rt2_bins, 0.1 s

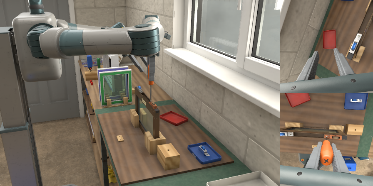R 544 -195 378, 0 1 -100, -10 -99 -1, 27. L 597 67 356, 52 -17 -83, -78 -48 -39, 46. Base. Camera 122 -1388 782, 27 89 -36, 95 -30 -1

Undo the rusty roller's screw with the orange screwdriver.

0 128 128 128 129 127 85 221 128 128 128 128 128 128 164 128 128 128
